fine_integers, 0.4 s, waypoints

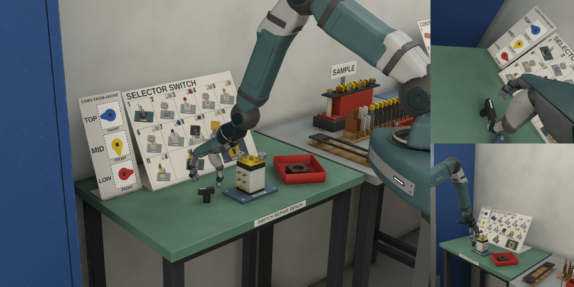R 461 -396 66, -2 -3 -100, 73 -68 0, 60, tips 15 9 124, 23 84 126, 7 84 125. Base. Camera 698 1120 757, -16 -92 -36, -99 17 0
46052,-39552,6579,28641,12442,-533,6000,1493,933,12433,2347,8441,12566,672,8426,12505,0,0,0

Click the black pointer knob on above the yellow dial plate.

46167,-39246,6944,29257,11575,170,6040,1499,906,12432,2344,8463,12566,668,8438,12503,12,0,7
